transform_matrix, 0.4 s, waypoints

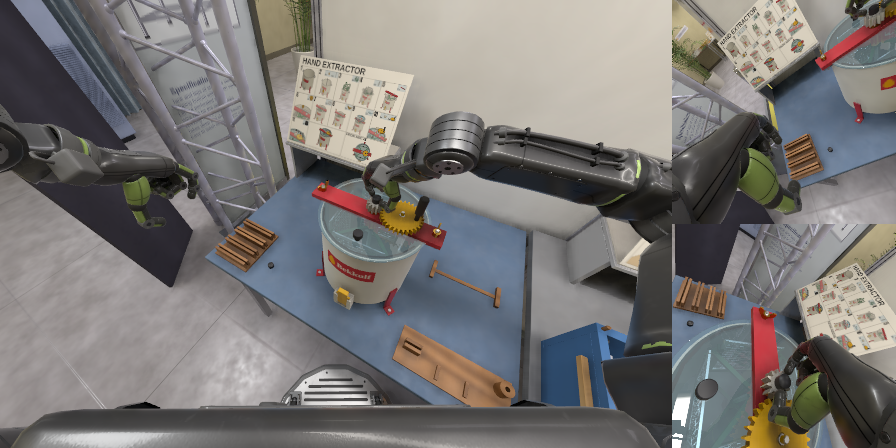R 463 -95 1040, 3 0 -100, 87 49 2, 14, tips 18 26 107, 18 65 109, 6 44 64, -10 43 57, -22 42 51. L 385 288 1099, -1 0 -100, -92 40 1, 36, tips 15 -11 116, 15 -80 115, 6 -44 74, -10 -40 66, -21 -39 59. Base. Camera 99 1 1396, 64 0 -77, 0 -100 0
right matrix: -0.488 0.873 0.028 0.463 0.873 0.488 -0.004 -0.095 -0.017 0.023 -1.000 1.040; gripper: 0.014; thumb: 0.018 0.026 0.107; index: 0.018 0.065 0.109; middle: 0.006 0.044 0.064; ring: -0.010 0.043 0.057; little: -0.022 0.042 0.051
left matrix: -0.397 -0.918 -0.011 0.385 -0.918 0.397 0.005 0.288 0.000 0.012 -1.000 1.099; gripper: 0.036; thumb: 0.015 -0.011 0.116; index: 0.015 -0.080 0.115; middle: 0.006 -0.044 0.074; ring: -0.010 -0.040 0.066; little: -0.021 -0.039 0.059
base: 0.000 0.000 0.000

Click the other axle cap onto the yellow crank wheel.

right matrix: -0.488 0.872 0.029 0.462 0.873 0.488 -0.003 -0.095 -0.017 0.024 -1.000 1.067; gripper: 0.015; thumb: 0.017 0.026 0.106; index: 0.017 0.067 0.108; middle: 0.006 0.044 0.072; ring: -0.010 0.041 0.064; little: -0.021 0.039 0.057
left matrix: -0.522 -0.853 -0.010 0.413 -0.853 0.522 0.006 0.275 0.000 0.012 -1.000 1.004; gripper: 0.021; thumb: 0.016 -0.024 0.105; index: 0.016 -0.070 0.106; middle: 0.006 -0.044 0.072; ring: -0.010 -0.040 0.064; little: -0.022 -0.040 0.059
